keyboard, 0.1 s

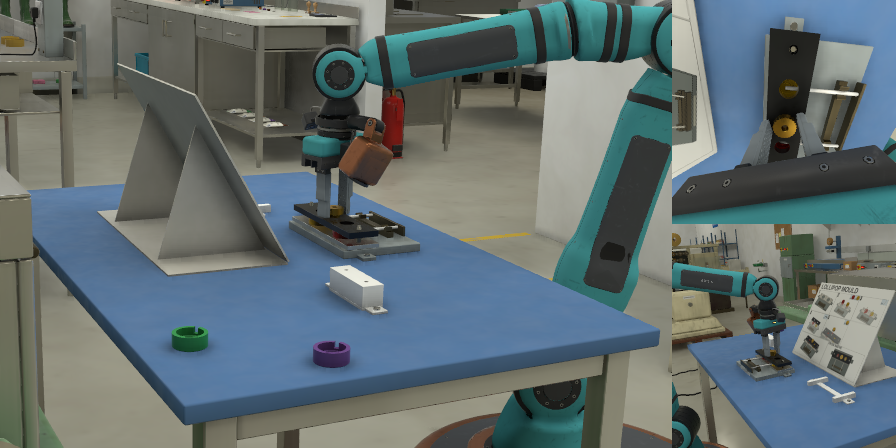R 10 419 1794, 0 100 0, 70 0 71, 36. Camera 476, 1 24 97, 100 -3 0

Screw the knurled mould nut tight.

> e11 x15
